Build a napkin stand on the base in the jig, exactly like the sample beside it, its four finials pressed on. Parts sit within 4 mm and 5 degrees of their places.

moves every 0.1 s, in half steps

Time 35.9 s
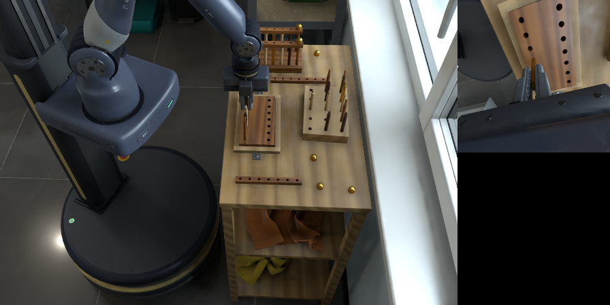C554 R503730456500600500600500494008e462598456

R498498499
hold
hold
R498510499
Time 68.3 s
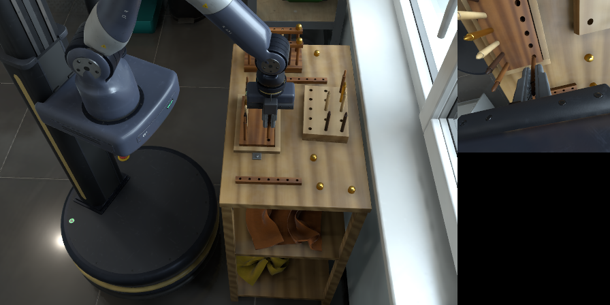C554 R517726437500600500600500494008e467601447

R500522500
R498512499
hold
hold
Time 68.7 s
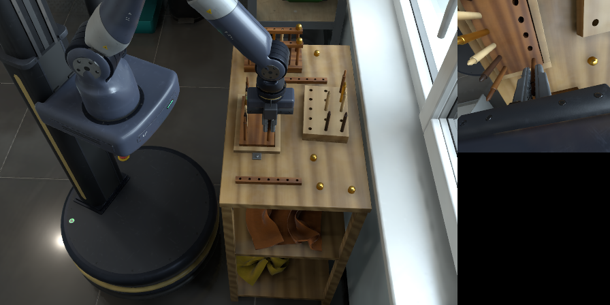C554 R517730437500600500600500494008e469603446

hold
R498508499
R498518499500500500514
R498514499
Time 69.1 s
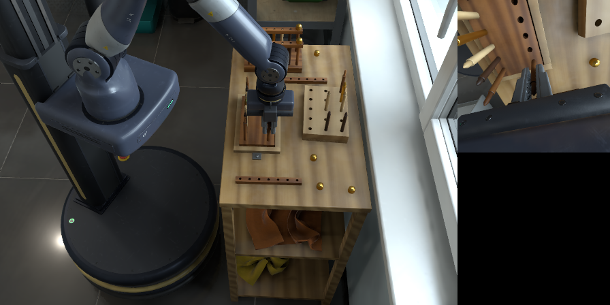C554 R517732437500600500600500494015e470604446

hold
hold
hold
R500494500
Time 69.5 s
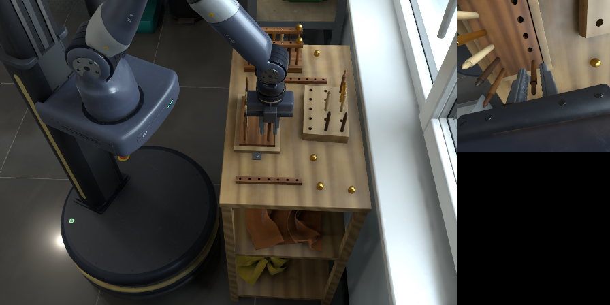C554 R517732437500600500600500494022e471604446

R500484500
R498464499
R498446499
R500428500
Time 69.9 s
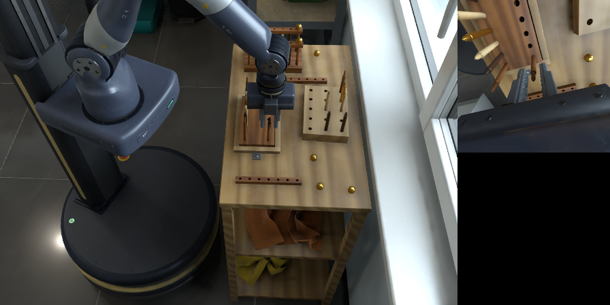C554 R517724437500600500600500494022e466601447

R505418503
R527426504
R554442507
R576476511
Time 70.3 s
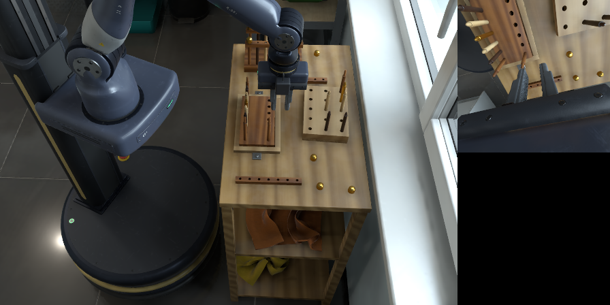C554 R523710438500600500600500494022e461597449

R589506512
R595524513
R593526512
R583522512
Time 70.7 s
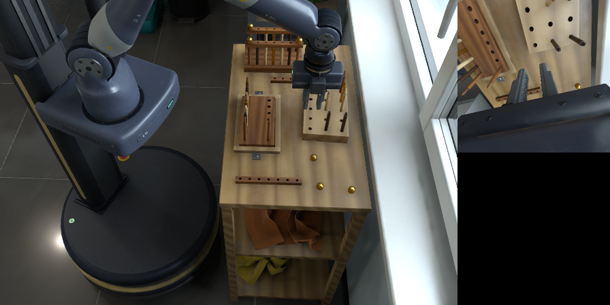C554 R546714441499600500600501494022e475607449

R570518510
R548512506
R531506503
R514502502
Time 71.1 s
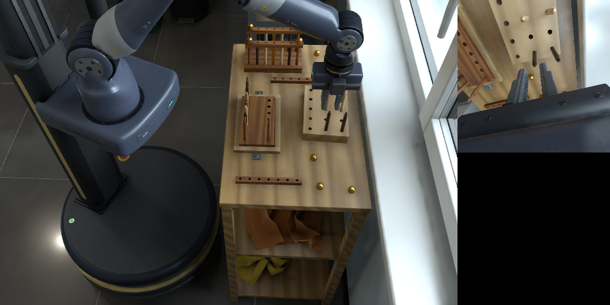C554 R556716443499600500600501494022e484616450

hold
hold
R496498498
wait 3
R496496498
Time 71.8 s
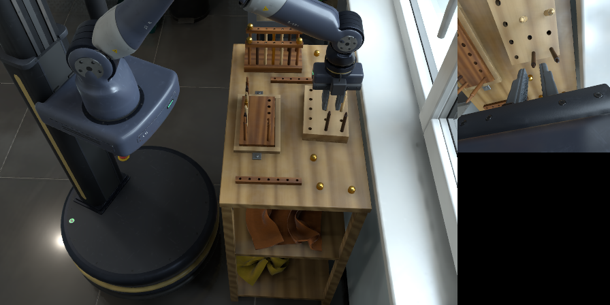C554 R556717443500600500600500494022e484616450

hold
hold
hold
R497522501
R497546501
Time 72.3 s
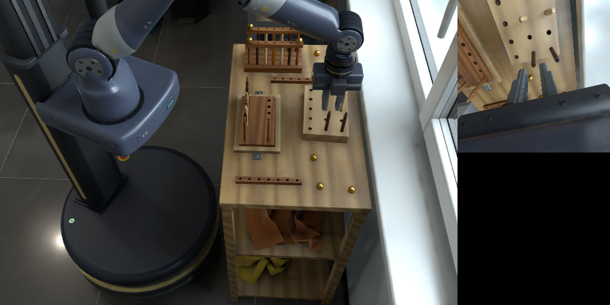C554 R556718443500600500600500494022e484616450

R497558501
R496554500
R496542500
R498526499
